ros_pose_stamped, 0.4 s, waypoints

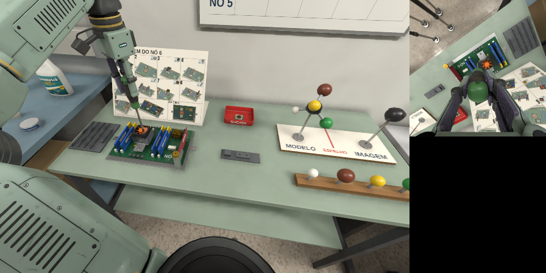R 643 288 270, 0 0 -100, 55 83 0, 31. Base. Head 9 46. Camera 235 12 529, 69 10 -72, 15 -99 0
pose: {position: {x: 0.6425, y: 0.2881, z: 0.2696}, orientation: {x: -0.289, y: -0.957, z: 0.000, w: 0.000}}
gripper: {position: 0.0312}
base: {forward: 0.0000, left: 0.0000, turn_left: 0.000}
head: {pan: 0.151, tilt: 0.800}

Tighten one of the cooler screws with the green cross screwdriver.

pose: {position: {x: 0.6284, y: 0.3275, z: 0.2253}, orientation: {x: -0.226, y: -0.974, z: -0.001, w: 0.001}}
gripper: {position: 0.0217}
base: {forward: 0.0000, left: 0.0002, turn_left: 0.000}
